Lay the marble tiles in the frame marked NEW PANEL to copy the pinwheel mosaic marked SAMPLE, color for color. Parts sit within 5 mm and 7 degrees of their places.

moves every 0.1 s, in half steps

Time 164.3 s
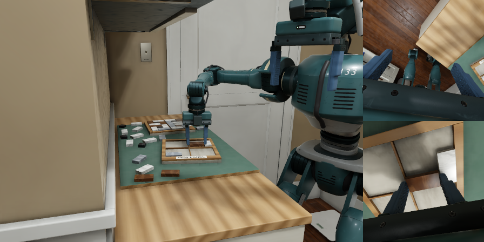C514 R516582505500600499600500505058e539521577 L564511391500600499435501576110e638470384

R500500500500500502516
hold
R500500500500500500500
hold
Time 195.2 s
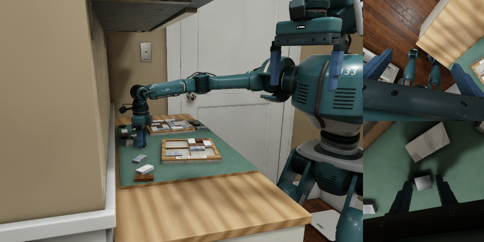C514 R460586516500600499514501599039e524528554 L564511391500600499435501576110e638470384

hold
hold
hold
hold
R500496498500500500493
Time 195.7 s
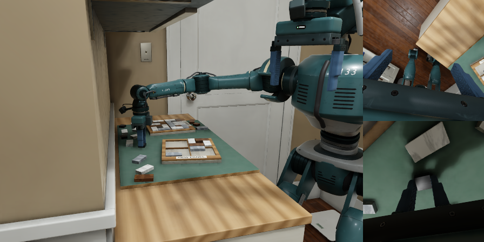C514 R460586516500600499514501599028e524528554 L564511391500600499435501576110e638470384

R500488498
R502476500500500500504
R502466502
R514466499500498500500
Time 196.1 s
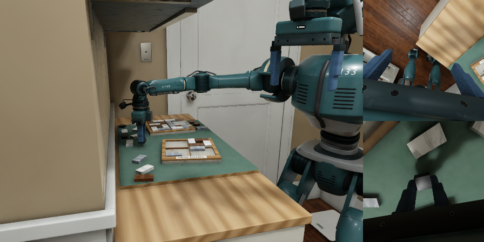C514 R461580515500600499514501599028e524527555 L564511391500600499435501576110e638470384

R534472498500496500500
R562480498500494500500
R594490495500492500500
R614498494500490498500
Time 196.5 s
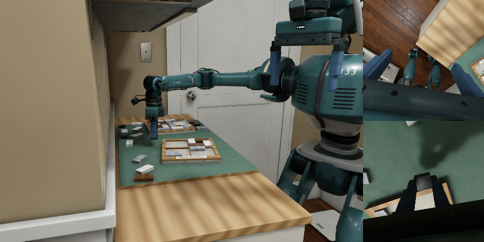C514 R477577515499600500508500600028e530525565 L564511391500600499435501576110e638470384

R622500493500488498500
R624500493500488498500
R624500493500488498500
R618502494498490498500
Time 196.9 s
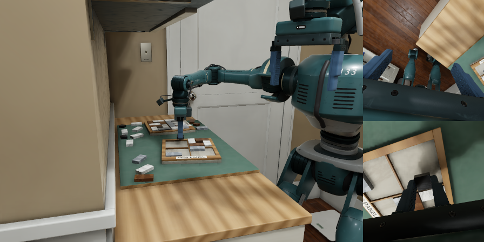C514 R503577514499600500499500600028e540521578 L564511391500600499435501576110e638470384

R608502494498490498500
R586504496500492498500
R554506496
R526506498500498498500
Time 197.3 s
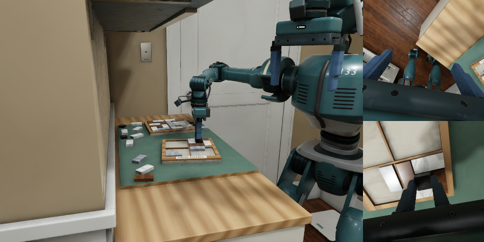C514 R519578513499600500495500600028e546518583 L564511391500600499435501576110e638470384

R508506499
hold
hold
hold
R500502500
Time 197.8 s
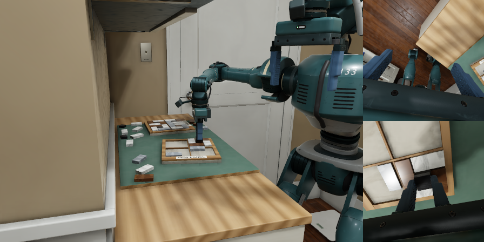C514 R519578513500600500495500600028e546518583 L564511391500600499435501576110e638470384

R500506500500500498500
R500510500
R502512500
R502512500
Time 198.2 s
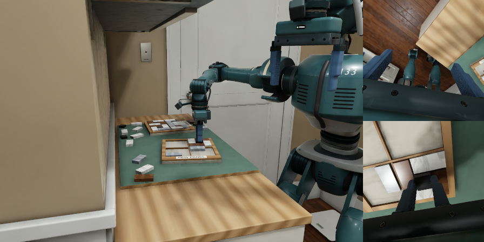C514 R520581513501600500495500600028e546518583 L564511391500600499435501576110e638470384

R500510500
R500506500
R500502500
hold
hold
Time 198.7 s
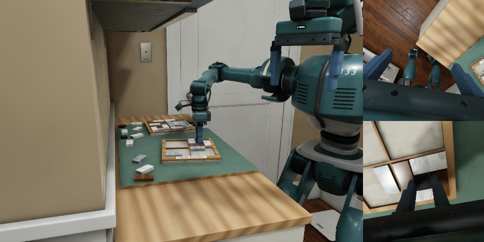C514 R520582513500600500495500600028e546518583 L564511391500600499435501576110e638470384

R500500500500500500535
hold
hold
hold
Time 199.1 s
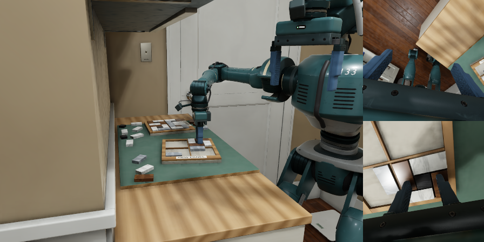C514 R520582513500600500495500600051e546518583 L564511391500600499435501576110e638470384

hold
hold
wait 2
R500498500
R498492500
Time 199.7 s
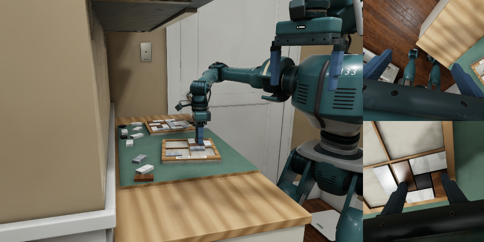C514 R520582513500600500495500600063e546518583 L564511391500600499435501576110e638470384

R498484498
R496478494500502500500
R485478481500508500500
R465480460500514500500
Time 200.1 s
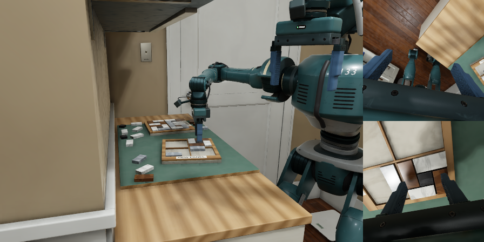C514 R518577511500600499497501600063e544519582 L564511391500600499435501576110e638470384

R445488438500522500500
R428496417500530500500
R417500406500534500500e423528399
R415500400500534502500e430518391
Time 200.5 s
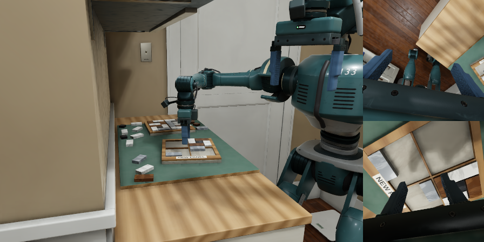C514 R504576494501600499518500598063e529525565 L564511391500600499435501576110e638470384

R415500400500534502500
R415502402500536502500
R415504402500536502500
R415508402500534502500
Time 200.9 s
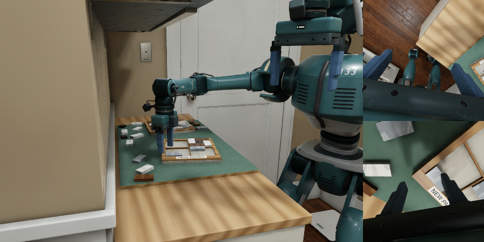C514 R485576472501600499544500590063e519528538 L564511391500600499435501576110e638470384

R424514415500530504500
R437516430500526504500
R457516453500518502500
R476514478
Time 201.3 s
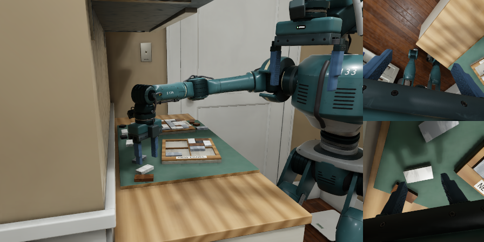C514 R472579456501600500560499580063e518529516 L564511391500600499435501576110e638470384

R489510493498502502500
hold
hold
R498500502500500502500
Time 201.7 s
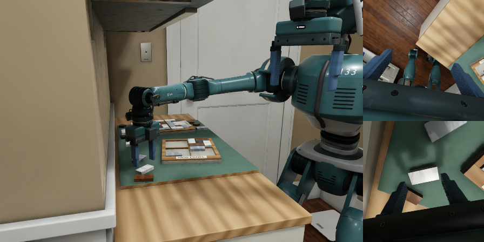C514 R471580455501600499561500580063e518529514 L564511391500600499435501576110e638470384

hold
R500500500
R500502500500500500508
R500506502
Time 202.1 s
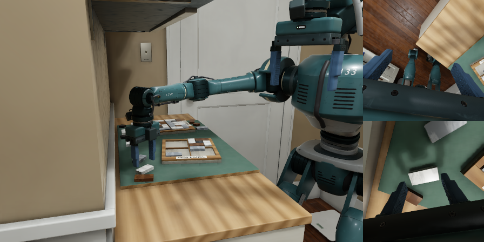C514 R471580456500600499561501579068e518529515 L564511391500600499435501576110e638470384

R500510502
R498514502
R498518502
R500518500
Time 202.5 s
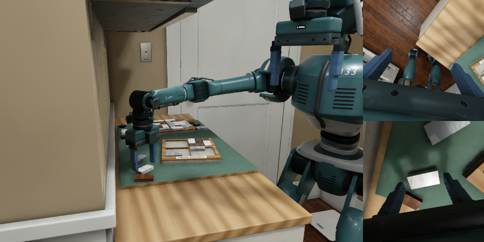C514 R471584456500600499561501579071e518530515 L564511391500600499435501576110e638470384

R502516500
R500512500
R500506500
hold
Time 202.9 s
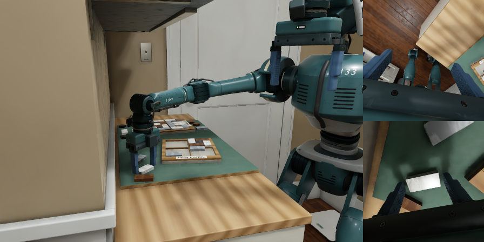C514 R471586456500600499561501579071e518532515 L564511391500600499435501576110e638470384

R500500500
hold
hold
R500500500500500500481
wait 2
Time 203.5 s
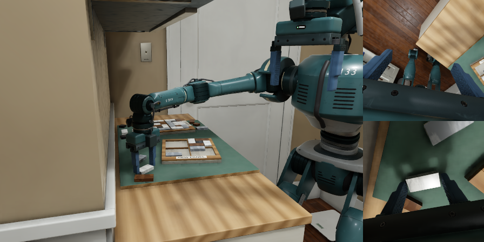C514 R471586456500600499561501579059e518532515 L564511391500600499435501576110e638470384

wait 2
R500500500500500500492
R500496500
R500486500
R500476500
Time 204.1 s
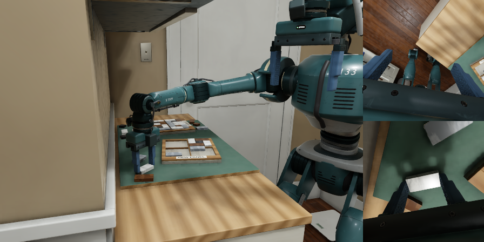C514 R471585456500600499561501579058e518531515 L564511391500600499435501576110e638470384

R502468500
R515466509500494500500
R534470522500484500500
R559480540500474500500
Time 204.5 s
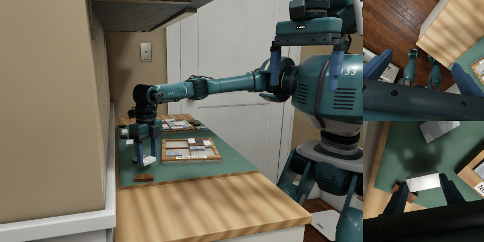C514 R474578458499600499556501583058e517529520 L564511391500600499435501576110e638470384

R584492556500462498500
R603498567500452498500
R613500574502448498500
R616500576502448498500
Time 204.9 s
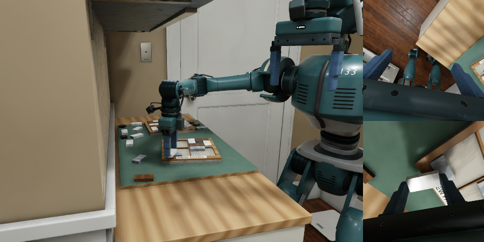C514 R495577472499600499526501597058e520529543 L564511391500600499435501576110e638470384

R607502569500452498500
R586504554500460498500
R555506534502474498500
R527508518502486498500
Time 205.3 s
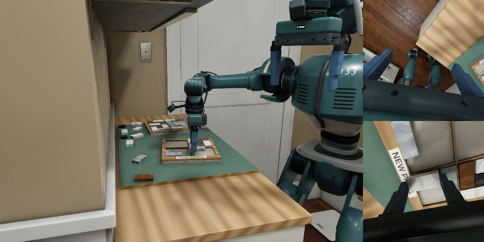C514 R513578485499600499497501600058e526527559 L564511391500600499435501576110e638470384

hold
R502502502
R500502500
hold
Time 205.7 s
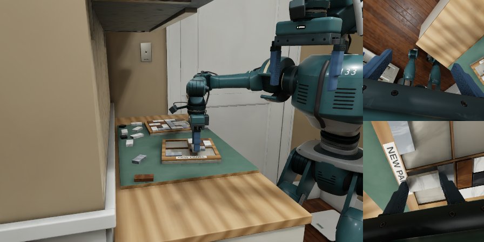C514 R515578486499600500494500600058e527527559 L564511391500600499435501576110e638470384

hold
hold
R500502498500500498500
R498506498500500496500
R498510500
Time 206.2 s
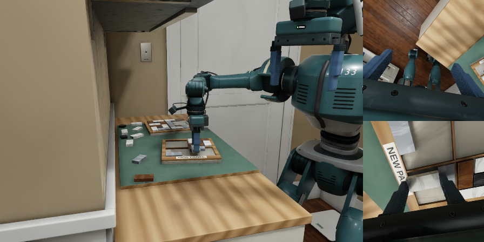C514 R514579485501600500494500600058e526528559 L564511391500600499435501576110e638470384

R498512502
R500512502
R500508502
R498504500
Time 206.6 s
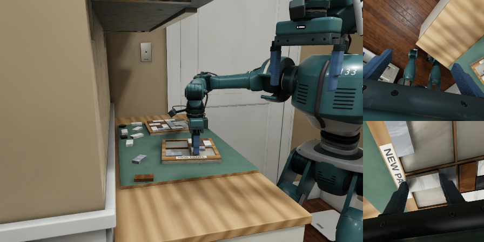C514 R514582486501600500495500600058e527528559 L564511391500600499435501576110e638470384

R498502498
hold
hold
R500500500
hold
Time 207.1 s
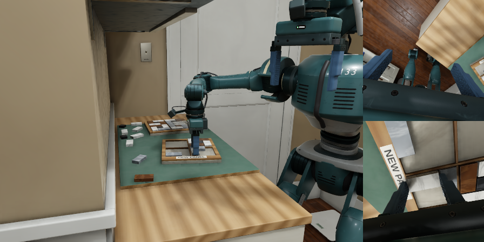C514 R514582485501600500495500600058e527528559 L564511391500600499435501576110e638470384

R500500500500500500510
hold
hold
hold
R500498500
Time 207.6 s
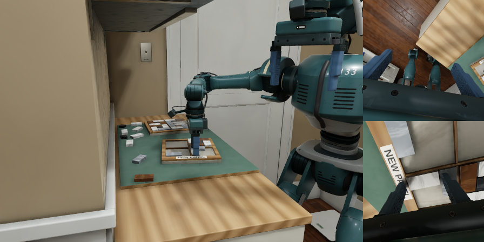C514 R514582485501600500495500600068e527528559 L564511391500600499435501576110e638470384

R500492500
R498484498
R496478496
R485478485
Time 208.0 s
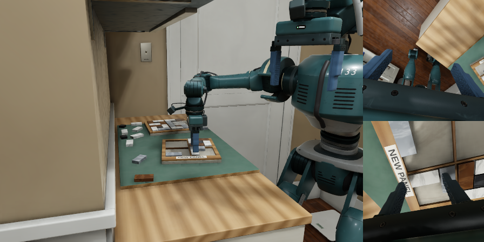C514 R513578485501600500495500600068e526528559 L564511391500600499435501576110e638470384

R465480464e479496459
R446486442
R426494421
R415500410500500502500
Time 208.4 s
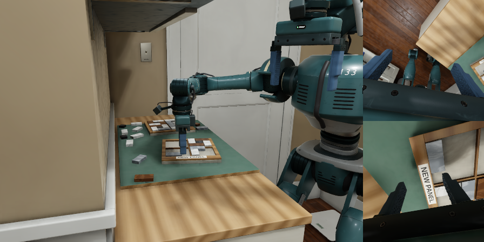C514 R500576470502600500495500600068e521528545 L564511391500600499435501576110e638470384

R411502406
R413504408500498502500
R416508412
R422514417
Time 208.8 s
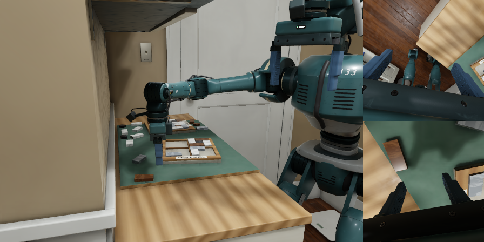C514 R482577450502600500494500600068e517529519 L564511391500600499435501576110e638470384

R433520431498500504500
R450522449
R470520472
R487516489
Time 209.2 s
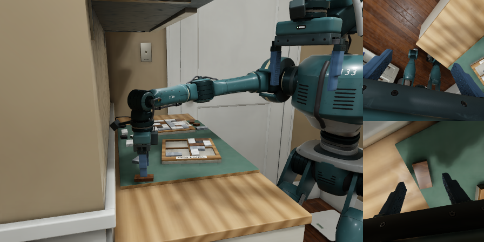C514 R473581441501600499494501600068e521528499 L564511391500600499435501576110e638470384

R496508498500498502500
hold
hold
R498504500500500500477
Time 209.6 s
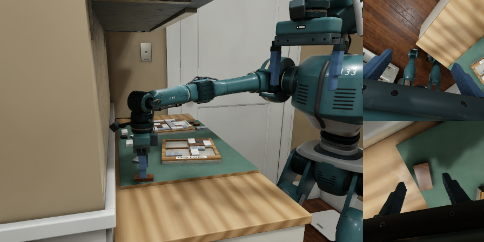C514 R473581441500600499493501600067e521528498 L564511391500600499435501576110e638470384

R498506500
R500510500
R500514500
R500516500
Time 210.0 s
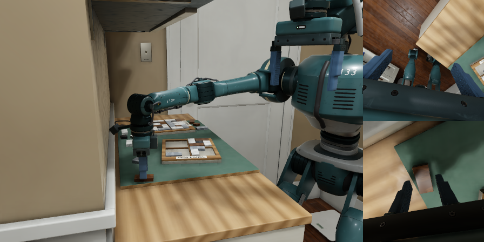C514 R473584441501600499493501600045e521529498 L564511391500600499435501576110e638470384

R500514500
R500510500
R500506500
hold
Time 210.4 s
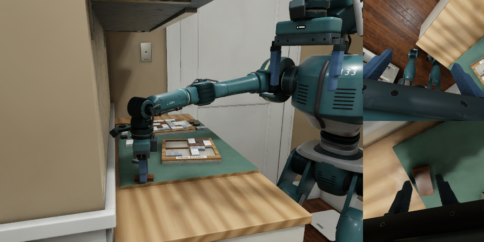C514 R473586441500600499493501600045e521530498 L564511391500600499435501576110e638470384

hold
hold
R500500500500500500478
hold
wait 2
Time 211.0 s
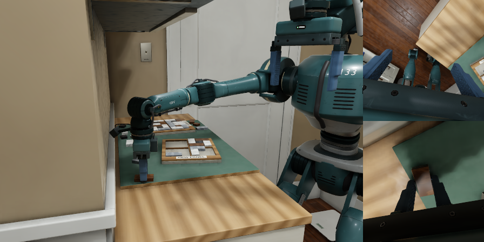C514 R473586441500600499493501600029e521530498 L564511391500600499435501576110e638470384

hold
hold
R500496500500500500494
R500488500
R500476500
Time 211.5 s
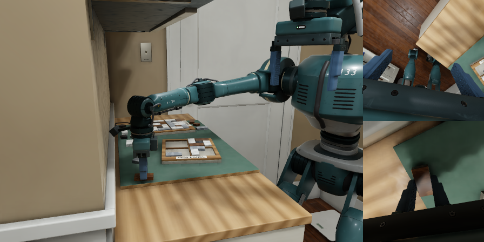C514 R473584441500600499493501600028e521530498 L564511391500600499435501576110e638470384

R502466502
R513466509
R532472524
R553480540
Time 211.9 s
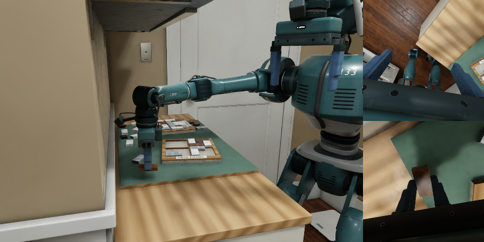C514 R477577444500600499493501600028e519528505 L564511391500600499435501576110e638470384

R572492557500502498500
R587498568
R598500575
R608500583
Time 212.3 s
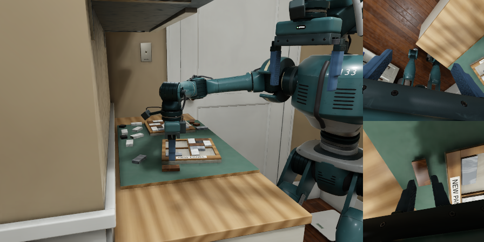C514 R497577460499600499494501600026e518530529 L564511391500600499435501576110e638470384

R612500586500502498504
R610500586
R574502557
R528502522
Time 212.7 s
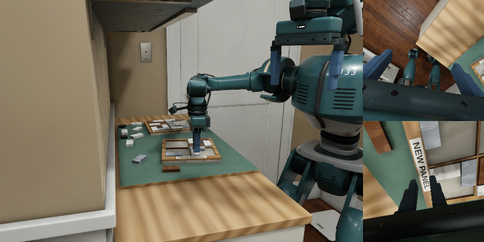C514 R515577475499600499494501600023e522529549 L564511391500600499435501576110e638470384

R504502502
hold
hold
R496500496500500500522
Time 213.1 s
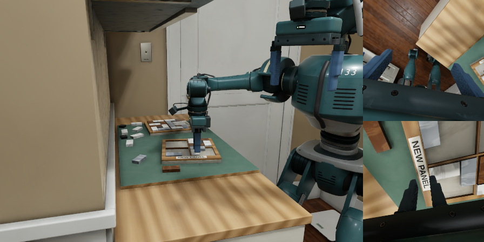C514 R515577475500600499495501600024e522529549 L564511391500600499435501576110e638470384

R485500489
R466498474500498500500
R449498459500496500500
R432502449500496500500
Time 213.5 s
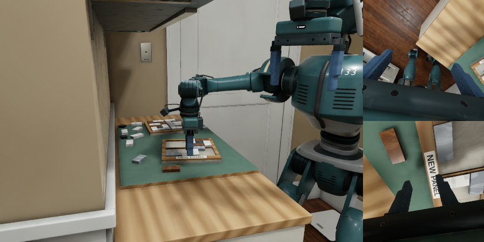C514 R506577468500600499493501600045e520530543 L564511391500600499435501576110e638470384

R426508445500496500500
R436512452500496502500
R451514461
R470512478500498502500
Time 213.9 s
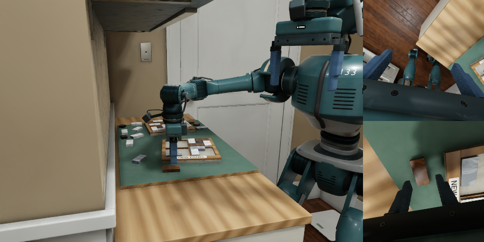C514 R494579458500600500491500600045e518531530 L564511391500600499435501576110e638470384

R487508491
R496504498
hold
hold
hold
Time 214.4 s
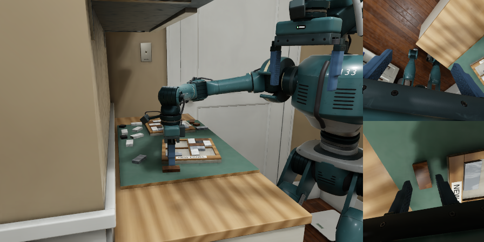C514 R493580457500600500490500600045e518532528 L564511391500600499435501576110e638470384

R500508500
R498516498
R498522498
R500524500
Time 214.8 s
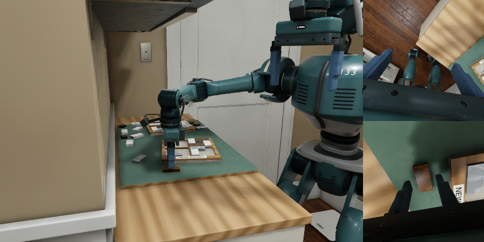C514 R493583457500600500490500600045e518533528 L564511391500600499435501576110e638470384

R502518500
R500512500
hold
hold
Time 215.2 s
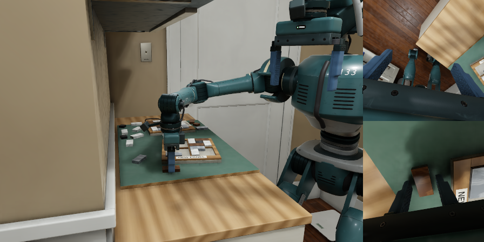C514 R493586457500600500490500600045e518534528 L564511391500600499435501576110e638470384

hold
R500500500500500500478
hold
hold
